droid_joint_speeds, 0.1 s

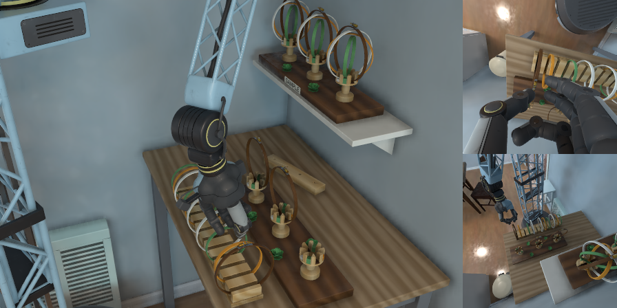R joints 45 73 -32 119 -63 -46 -69, 258 -484 233, 27 -7 -96, 22 97 0, 16, tips 0 -21 176, 30 18 178, 0 18 178, -30 -25 119. Torso joints 945. Base. Camera -367 -1114 949, 60 61 -51, 71 -70 0

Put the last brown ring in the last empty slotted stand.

[0.07, 0.13, 0.10, -0.05, 0.30, 0.13, 0.26, 0.89, 0.000, 0.000, 0.000, 0.000, 0.000, 0.000, 0.000, 0.000, 0.000, 0.000, 0.000, 0.000, 0.000, 0.000, 0.000, 0.00]
